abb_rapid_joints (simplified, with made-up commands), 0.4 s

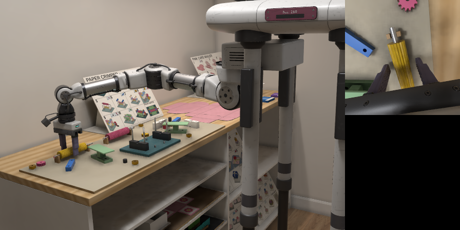R joints 10 97 -100 68 -80 83 -33, 823 255 896, 0 1 -100, 100 0 0, 56. Torso joints 642. Base. Camera -369 1233 1381, 56 -79 -23, -82 -57 -4
MoveAbsJ [9.9,96.6,-100.4,68.1,-79.7,82.7,-33.0], v10, fine, tool0;
g_MoveTo 56.1;
Set_torso [641.9];
Set_base [0.0,0.0,0.0];

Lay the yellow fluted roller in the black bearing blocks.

MoveAbsJ [10.0,96.6,-100.4,68.2,-79.7,82.6,-32.7], v10, fine, tool0;
g_MoveTo 0.4;
Set_base [-0.1,0.0,0.0];
